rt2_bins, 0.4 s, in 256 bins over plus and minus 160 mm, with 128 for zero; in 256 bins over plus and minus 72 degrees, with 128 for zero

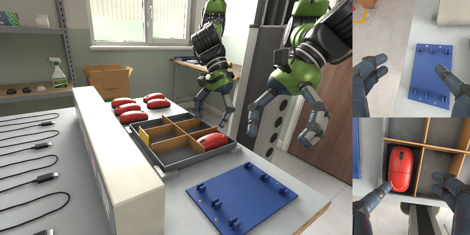R 411 185 91, 15 2 -99, 24 -97 1, 67, tips 0 -43 146, 12 42 147, -12 42 147. L 470 426 172, 58 30 -76, 10 -95 -30, 79, tips 0 49 146, 12 -48 146, -12 -48 147. Camera 791 585 333, -49 -77 -41, -85 52 4

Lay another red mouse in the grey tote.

0 121 78 136 129 97 173 117 128 128 128 128 128 128 128 128 128 128 128 128 128 128 128 93 128 128 128 128 128 128 128 128 128
